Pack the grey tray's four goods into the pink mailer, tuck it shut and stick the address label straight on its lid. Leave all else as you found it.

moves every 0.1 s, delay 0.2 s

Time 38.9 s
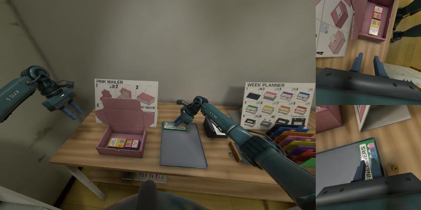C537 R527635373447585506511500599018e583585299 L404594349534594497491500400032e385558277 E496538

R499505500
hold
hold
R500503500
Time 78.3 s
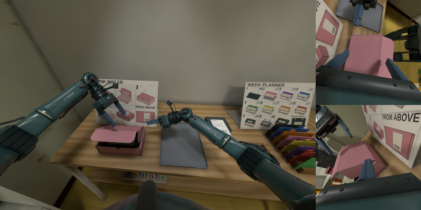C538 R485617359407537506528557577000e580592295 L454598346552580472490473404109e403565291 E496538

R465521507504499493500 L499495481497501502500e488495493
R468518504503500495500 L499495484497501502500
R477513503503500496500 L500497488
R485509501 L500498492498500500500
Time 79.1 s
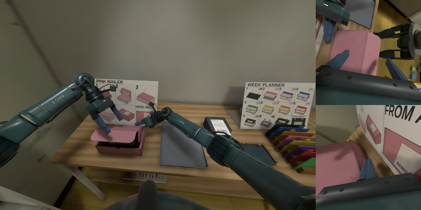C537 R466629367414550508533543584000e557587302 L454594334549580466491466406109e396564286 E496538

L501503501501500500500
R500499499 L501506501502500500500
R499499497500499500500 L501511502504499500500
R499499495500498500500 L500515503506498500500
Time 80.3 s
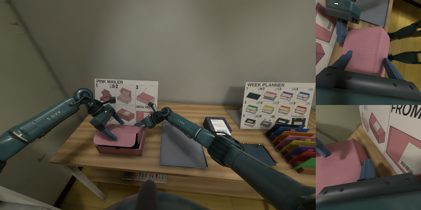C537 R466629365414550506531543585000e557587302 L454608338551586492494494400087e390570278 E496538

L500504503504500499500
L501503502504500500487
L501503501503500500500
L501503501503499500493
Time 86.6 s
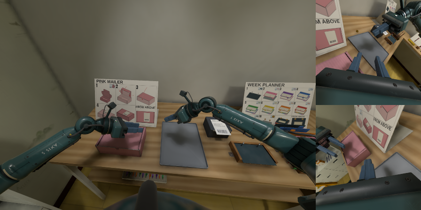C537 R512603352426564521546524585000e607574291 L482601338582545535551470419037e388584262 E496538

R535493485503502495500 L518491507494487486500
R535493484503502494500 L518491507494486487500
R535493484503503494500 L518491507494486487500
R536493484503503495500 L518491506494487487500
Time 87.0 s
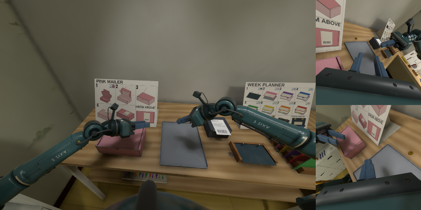C537 R527600345432568527551516585000e619568281 L490597341582533547557453433034e392589262 E496538

R536493484503502495500 L518492507494487486500
R535492484503502495500 L517492507494487487500
R535492485503502495500 L517492507493486487500
R532493486503502495500 L515492506494487488500
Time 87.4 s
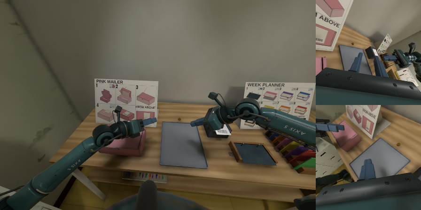C537 R542597339439572533555508583000e628559269 L497593344577522560558437449034e402599259 E496538

R527494488503502496500 L513494505495489490500
R520496491502501497500 L509496504497492493500
R513498494501501498500 L505497503498495495500
R506499498
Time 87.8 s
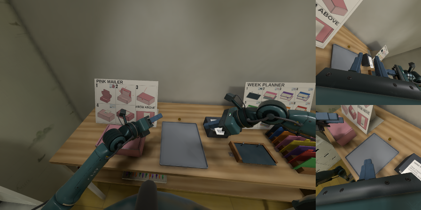C537 R555594333445574538558501582000e634548257 L503590346569515571554424464034e420611254 E496538

hold
hold
hold
L501500500
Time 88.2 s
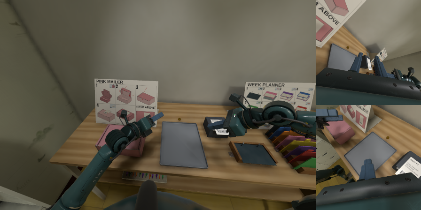C537 R557594333446574539558500581000e635545253 L504590347567514573553422466034e426613252 E496538

L501500499
L501500499
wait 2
B499499499
B497496498
B494491497
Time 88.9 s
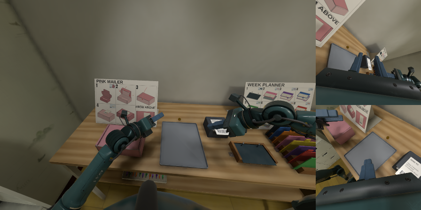C537 R557594333446574539558500581000e635545254 L504590347567514573553422466034e426613252 E496538

B492486496
B489482494
L501500500 B486477492
B484473490
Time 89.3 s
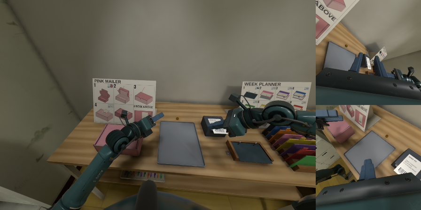C537 R557594333446574539558500581000e635545254 L504590347567514573553422466034e426613252 E496538

B482470489
B480468488
B479465488
B478463487
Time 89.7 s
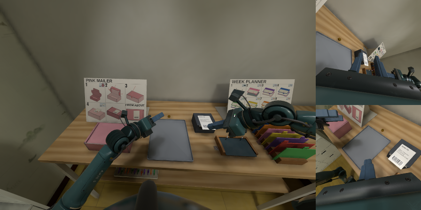C537 R557594333446574539558500581000e635545254 L504590347567514573553422466034e426613252 E496538

B477461486
B476460486
B476461486
B476462486
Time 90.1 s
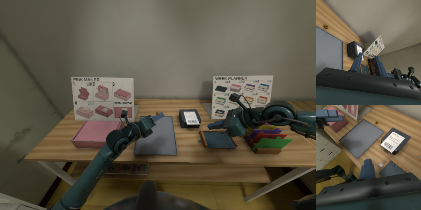C538 R557594332446574539558500581000e635545253 L504590347567514573553422466034e426613252 E496538

B477463486
B479465488
B481467489
B482470489
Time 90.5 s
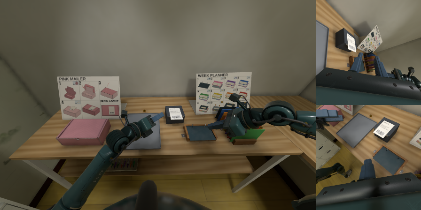C537 R557594333446574539558500581000e635545254 L504590347567514573553422466034e426613252 E496538

B484473490
B486478492
B489482494
B492486495
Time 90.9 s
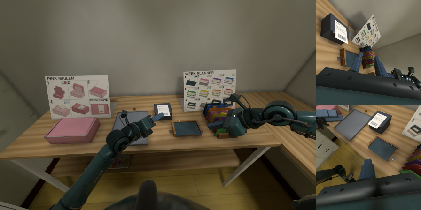C537 R557594333446574539558500581000e635545254 L504590347567514573553422466034e426613252 E496538

B495491497
hold
hold
R499500500
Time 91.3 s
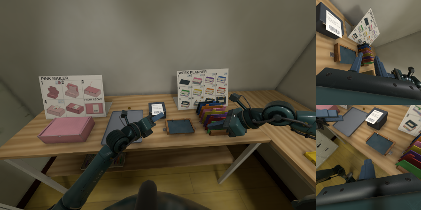C537 R557594333446574539558500581000e635545254 L504590347567514573553422466034e426613252 E496538

hold
hold
L499503504500499500500
L496507509500498500500
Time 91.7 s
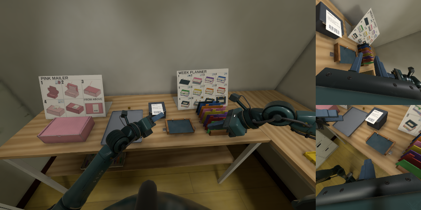C538 R557594333446574539558500581000e635545254 L504590347567514573553422466034e426613252 E496538

L494512517500497500500
L492517525500496500500
L490522532500495500500
L488525535500494500500
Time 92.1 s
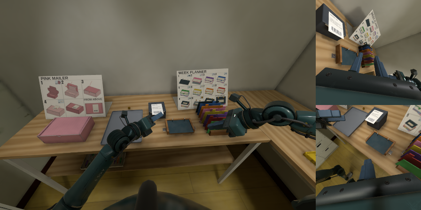C537 R557594332446574539558500581000e635545254 L503592350565514574554422467034e426613253 E496538

L487526537500493500500
L487525537500493500500e503494517
L488523532500494500500e502493517
L489521528500495500500e503494514
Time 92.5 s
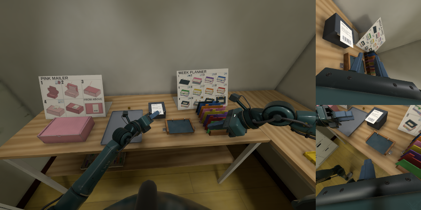C537 R557594332446574539558500581000e635545254 L498602365559514579556422472034e428612258 E496538

L493515520500496500500
L495509513
L498504506500499500500
hold
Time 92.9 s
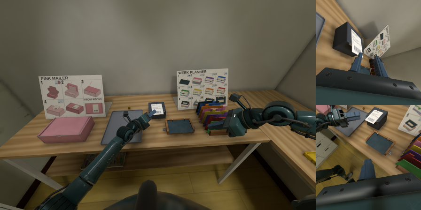C537 R557594332446574539558500581000e635545253 L494611376554514583558422476034e429609264 E496538

hold
hold
hold
hold
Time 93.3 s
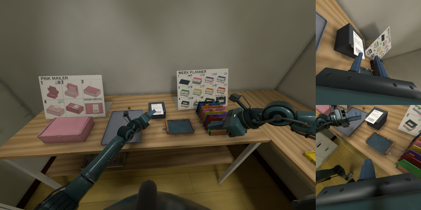C537 R557594332446574539558500581000e635545253 L493612378553514584558422476034e430609265 E496538

L499500501
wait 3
L500501500499500498500
L501503501498500496497
L502505502497499493500
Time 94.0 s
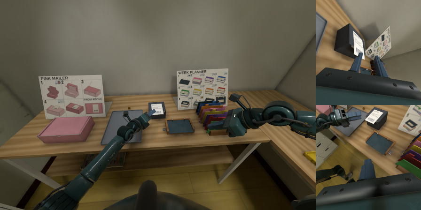C537 R557594332446574539558500581000e635545254 L493612378553514584558422476034e429609265 E496538

L502506503496499489500
L503508504494499486500
L503509505494499485500
L503509504494499484500
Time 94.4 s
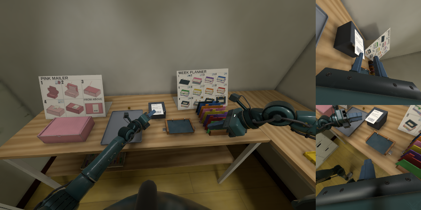C537 R557594332446574539558500581000e635545254 L494613379554512584550416480031e430608266 E496538

L502510504494499483497
L502510505493499483500
L502510505493499484500
L503509505494499485500
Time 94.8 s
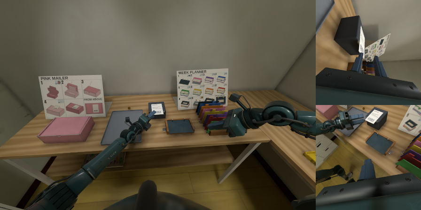C537 R557594332446574539558500581000e635545254 L495617380555506583529405488029e427605271 E496538

L504509506494499486500
L505508509495499489500
L507506511497500492500
L508503511499500496500
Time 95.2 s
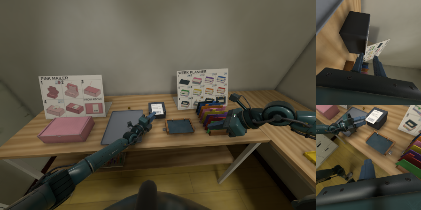C537 R557594332446574539558500581000e635545254 L496621383554502584507400497028e425599278 E496538

L507502510
L506501508
L503501506
L502500503
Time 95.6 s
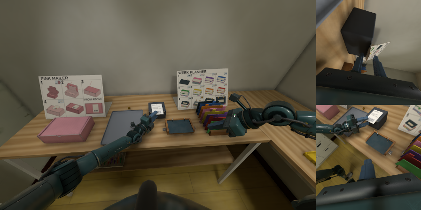C537 R557594332446574539558500581000e635545254 L499623387554500584500400500028e429595284 E496538

hold
hold
L500501500500500500494
hold
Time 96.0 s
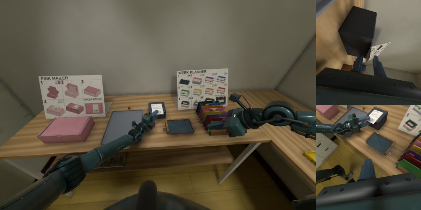C537 R557594332446574539558500581000e635545254 L500623389554500584500400500028e431594285 E496538

L500500500
hold
hold
L500500500500500500494
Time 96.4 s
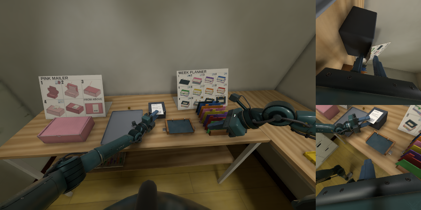C537 R557594332446574539558500581000e635545254 L500623389554500584500400500024e431594285 E496538

hold
L500500500500500500494
hold
L500500500500500500497
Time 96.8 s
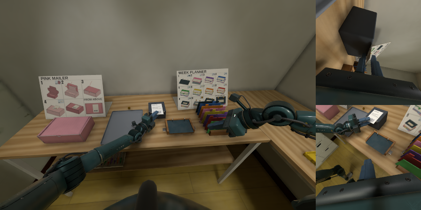C537 R557594332446574539558500581000e635545254 L500623389554500584500400500012e431594285 E496538

hold
L500500500500500500497
hold
hold
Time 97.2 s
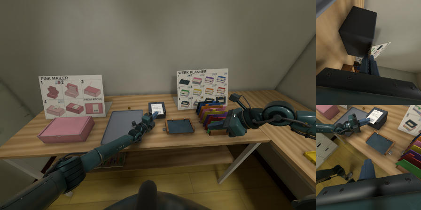C537 R557594332446574539558500581000e635545254 L500623389554500584500400500000e431594285 E496538

L500497500
L499492500
L499484499
L498477496499500500500
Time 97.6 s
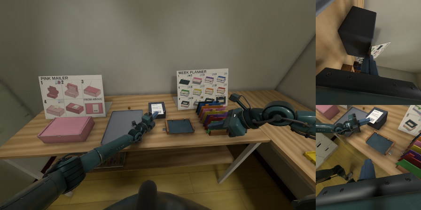C537 R557594332446574539558500581000e635545253 L500622389554500584500400500000e431594285 E496538

L497470491e493519478
L495466485
L490468476500501499500e514536454
L484471469500501499500e514532452
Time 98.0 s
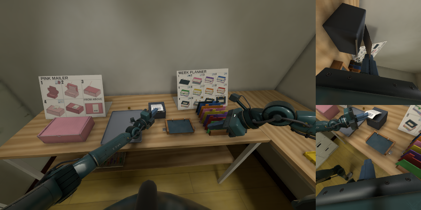C537 R557594332446574539558500581000e635545253 L499612386554501584500400501000e428598280 E496538

L479476463499501500500e507525454
L479481458e500519456
L479482455498501500500e493514457
L480483455
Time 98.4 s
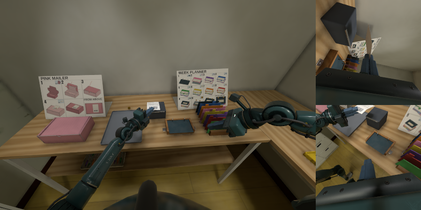C538 R557594332446574539558500581000e635545253 L493601373555502583500400503000e434612261 E496538

L481483455498502499500
L481483454
L483484459499502499500
L486486465499501499500e483498472
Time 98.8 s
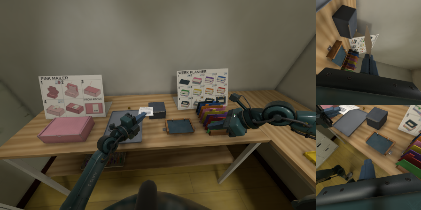C537 R557594332446574539558500581000e635545253 L484594354556505582500400505000e430616243 E496538

L490490474499501499500e486497480
L494493483499501500500
L498497492
hold
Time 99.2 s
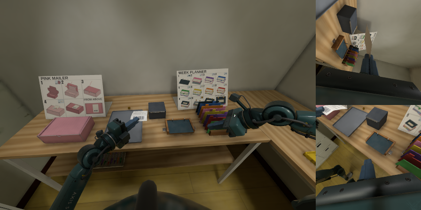C537 R557594333446574539558500581000e635545254 L478590340557506582500400507000e425616231 E496538

hold
hold
L500500500
B501502500
B502506500
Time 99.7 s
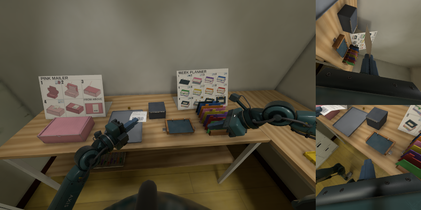C537 R557594332446574539558500581000e635545254 L478589339558506581500400507000e424616229 E496538

B504510500
B506515500
B508519500
B509523500
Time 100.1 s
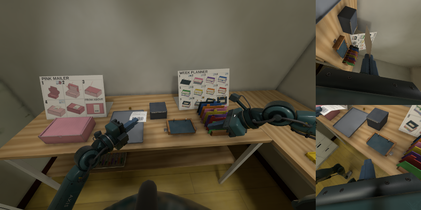C537 R557594333446574539558500581000e636545253 L478589339558506581500400507000e424616229 E496538

B510526500
B512530501
B513532501
B514535500
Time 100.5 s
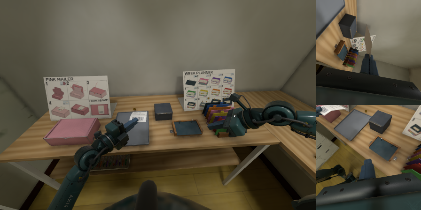C537 R557594333446574539558500581000e636545253 L478589339558506581500400507000e425616229 E496538

B515537500
B516539500
B516539500
B516540500
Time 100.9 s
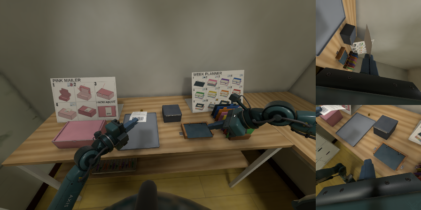C537 R557594333446574539558500581000e637545253 L478589339558506581500400507000e426616229 E496538

B516540501
B515539501
B515538500
B514536500
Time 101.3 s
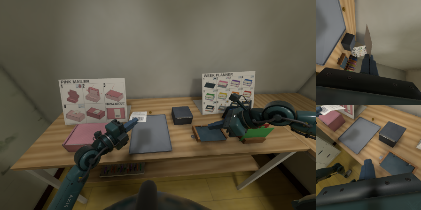C537 R557594332446574539558500581000e637545253 L478589339558506581500400507000e426616229 E496538

B514534500
B513531500
B512529500
B510526500
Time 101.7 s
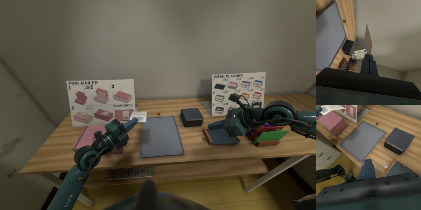C537 R557594333446574539558500581000e637545253 L478589339558506581500400507000e425616229 E496538

B508522500
B507518500
B505513500
B504509500
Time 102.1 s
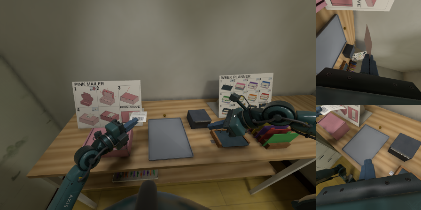C537 R557594332446574539558500581000e636545253 L478589339558506581500400507000e425616229 E496538

hold
hold
hold
hold
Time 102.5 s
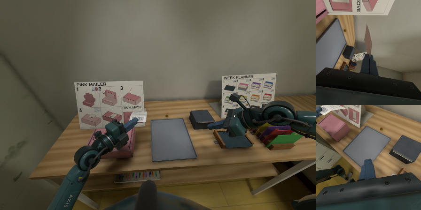C538 R557594332446574539558500581000e635545253 L478589339558506581500400507000e424616229 E496538

hold
hold
E512502
E539505
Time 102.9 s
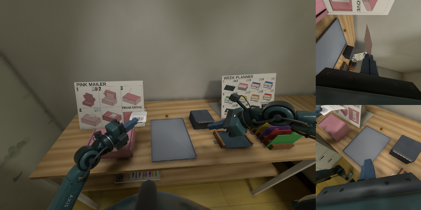C537 R557594332446574539558500581000e635545253 L478589339558506581500400507000e424616229 E496538

E572510
E596513
E602514
E585512
